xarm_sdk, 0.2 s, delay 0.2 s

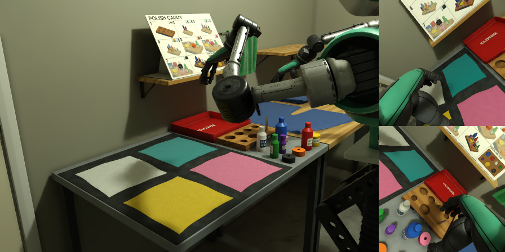R 456 -274 1050, -1 0 -100, 97 23 -1, 73, tips 15 3 125, 21 89 125, 4 91 125, -12 91 122, -28 91 109. L 522 85 1136, 0 0 -100, -100 0 0, 96, tips 15 12 123, 21 -106 124, 4 -106 125, -13 -107 122, -28 -104 102. Base. Camera -217 1057 1365, 65 -70 -30, -74 -67 -3
right.set_servo_cartesian([456.3, -274.2, 1050.3, -179.7, -0.2, 103.4])
right.set_gripper_position(644)
right.move_thumb(15.2, 2.5, 124.7)
right.move_index(20.9, 89.3, 125.4)
right.move_middle(4.1, 91.1, 125.3)
right.move_ring(-12.4, 90.9, 121.6)
right.move_little(-27.9, 90.6, 108.6)
left.set_servo_cartesian([522.0, 85.0, 1136.2, -179.8, 0.0, -90.0])
left.set_gripper_position(850)
left.move_thumb(15.1, 12.0, 123.1)
left.move_index(21.1, -105.7, 124.2)
left.move_middle(4.0, -106.2, 125.3)
left.move_ring(-12.5, -106.9, 121.6)
left.move_little(-28.1, -104.4, 102.2)
base.move(0.0, 0.0, 0.0)

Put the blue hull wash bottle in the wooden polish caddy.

right.set_servo_cartesian([459.2, -258.0, 1004.7, -180.1, 0.0, 108.6])
right.set_gripper_position(506)
right.move_thumb(15.3, 10.9, 124.8)
right.move_index(20.9, 81.2, 125.4)
right.move_middle(4.1, 82.2, 125.3)
right.move_ring(-12.3, 82.0, 121.6)
right.move_little(-27.6, 85.3, 109.0)
left.set_servo_cartesian([521.9, 85.0, 1136.0, -179.8, 0.0, -90.0])
base.move(-0.1, 0.0, 0.0)
